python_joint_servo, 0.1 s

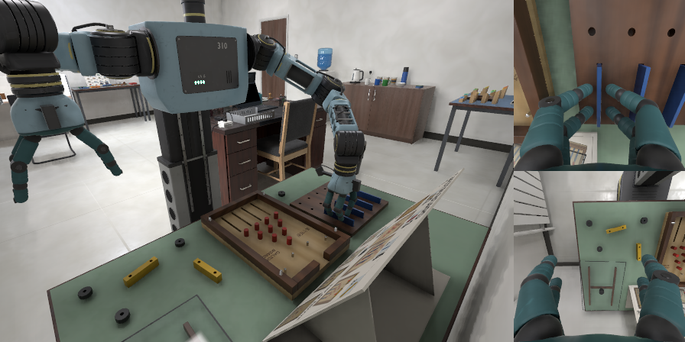R joints 83 111 -77 134 96 -92 -67, 289 -410 1079, 0 0 -100, 0 100 0, 112, tips 19 -66 131, 19 66 131, -19 66 131, -19 -66 131. L joints 54 39 -81 86 63 -74 -40, 467 182 819, 0 0 -100, -1 100 0, 17, tips 19 16 131, 19 -17 131, -19 -17 131, -19 17 131. Torso joints 780. Base. Camera 786 -434 1256, -68 61 -41, 67 74 -2
right.servo_j([1.442, 1.945, -1.346, 2.340, 1.676, -1.614, -1.169])
right.gripper.move(0.112)
right.move_thumb(0.019, -0.066, 0.131)
right.move_index(0.019, 0.066, 0.131)
right.move_middle(-0.019, 0.066, 0.131)
right.move_ring(-0.019, -0.066, 0.131)
left.servo_j([0.941, 0.677, -1.421, 1.508, 1.096, -1.295, -0.704])
left.gripper.move(0.017)
left.move_thumb(0.019, 0.016, 0.131)
left.move_index(0.019, -0.017, 0.131)
left.move_middle(-0.019, -0.017, 0.131)
left.move_ring(-0.019, 0.017, 0.131)
torso.move(0.780)
base.move(0.000, 0.000, 0.000)

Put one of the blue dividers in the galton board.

left.servo_j([0.930, 0.671, -1.426, 1.492, 1.087, -1.277, -0.708])
left.gripper.move(0.008)
left.move_thumb(0.019, 0.011, 0.131)
left.move_index(0.019, -0.012, 0.131)
left.move_middle(-0.019, -0.012, 0.131)
left.move_ring(-0.019, 0.013, 0.131)
